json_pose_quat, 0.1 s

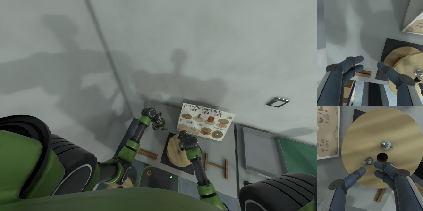R 368 -125 163, 0 0 -100, -98 -19 0, 17, tips 0 -18 146, 12 17 147, -12 17 146. L 442 58 188, 0 0 -100, -7 -100 0, 30, tips 0 24 146, 12 -23 147, -12 -23 147. Base. Camera 103 11 1033, 55 9 -83, 15 -99 0
{"right": {"position": [0.368, -0.125, 0.163], "rotation": [0.000, -0.770, 0.638, 0.002], "gripper": 0.017, "thumb": [0.000, -0.018, 0.146], "index": [0.012, 0.017, 0.147], "middle": [-0.012, 0.017, 0.146]}, "left": {"position": [0.442, 0.058, 0.188], "rotation": [0.001, 0.999, -0.034, 0.001], "gripper": 0.030, "thumb": [0.000, 0.024, 0.146], "index": [0.012, -0.023, 0.147], "middle": [-0.012, -0.023, 0.147]}, "base": [0.000, 0.000, 0.000]}

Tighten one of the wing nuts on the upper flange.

{"right": {"position": [0.368, -0.124, 0.157], "rotation": [-0.013, -0.785, 0.617, -0.045]}, "left": {"position": [0.441, 0.058, 0.188]}}
